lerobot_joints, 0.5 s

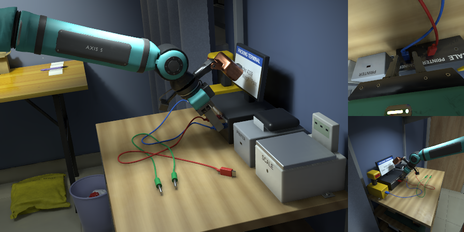R joints 1 11 99 -1 39 2, 867 -12 877, 52 -2 -85, 3 100 0, 34. Camera 500 -1044 1338, 22 90 -37, 96 -27 -9
{"j1.pos": 0.7, "j2.pos": 10.8, "j3.pos": 99.1, "j4.pos": -0.8, "j5.pos": 38.6, "j6.pos": 1.6, "grip.pos": 31}

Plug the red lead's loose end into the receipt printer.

{"j1.pos": 2.7, "j2.pos": 6.6, "j3.pos": 98.2, "j4.pos": -1.7, "j5.pos": 43.3, "j6.pos": 8.6, "grip.pos": 31}
